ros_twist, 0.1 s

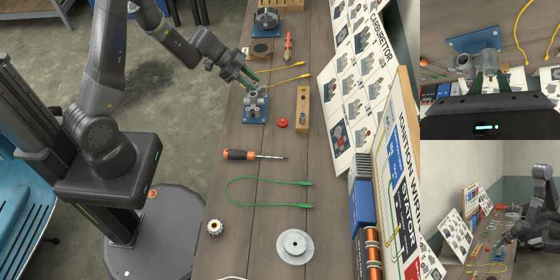R 479 316 920, 69 -12 -72, 17 98 0, 32. Base. Camera 635 -520 1732, -25 57 -78, 97 19 -18

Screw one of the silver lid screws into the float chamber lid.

twist: {linear: {x: 0.016, y: -0.005, z: 0.060}, angular: {x: 0.00, y: 0.01, z: -0.08}}
gripper: {position: 0.032}
cmd_vel: {linear: {x: 0.000, y: 0.000}, angular: {z: 0.00}}
